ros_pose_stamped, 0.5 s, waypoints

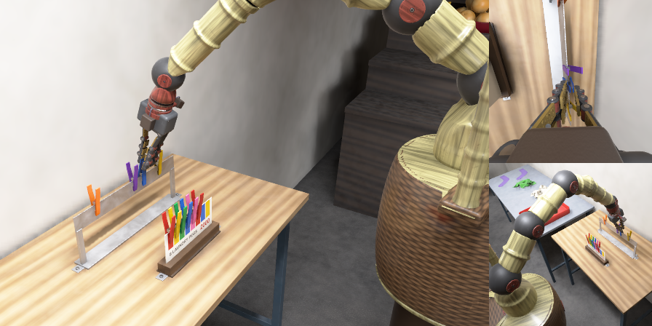R 769 346 200, 34 7 -94, 92 20 34, 14. Camera -226 1058 819, 59 -66 -46, -74 -67 3
pose: {position: {x: 0.7691, y: 0.3456, z: 0.2000}, orientation: {x: 0.616, y: 0.768, z: 0.134, w: 0.111}}
gripper: {position: 0.0141}

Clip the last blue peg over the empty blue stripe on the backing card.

pose: {position: {x: 0.7550, y: 0.3426, z: 0.2423}, orientation: {x: 0.616, y: 0.768, z: 0.134, w: 0.111}}
gripper: {position: 0.0000}
